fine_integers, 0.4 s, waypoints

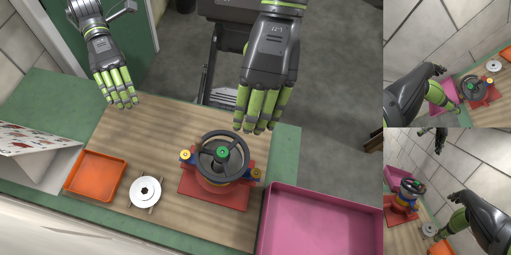R 497 -209 303, 38 33 -86, 66 55 51, 96, tips 15 -12 123, 21 106 124, 4 106 125, -13 107 122, -28 104 102. L 532 66 433, 0 0 -100, -100 0 0, 96, tips 15 12 123, 21 -106 124, 4 -106 125, -13 -107 122, -28 -104 102. Base. Camera 788 49 787, -44 -15 -89, -27 96 -3
49670,-20950,30325,11968,25781,7068,9600,1495,-1207,12305,2111,10566,12423,395,10634,12532,-1255,10671,12162,-2816,10437,10222,53221,6600,43323,-22204,22208,73,9600,1507,1198,12309,2108,-10565,12424,399,-10619,12530,-1253,-10690,12154,-2813,-10438,10222,0,0,0

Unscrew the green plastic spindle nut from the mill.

49556,-20713,30432,11963,25776,7024,9600,1492,-1200,12307,2112,10562,12425,393,10631,12533,-1256,10666,12164,-2816,10434,10224,53096,6890,43372,-22217,22210,52,9600,1507,1198,12309,2108,-10565,12424,399,-10619,12530,-1253,-10690,12154,-2813,-10438,10222,1072,-1501,-29
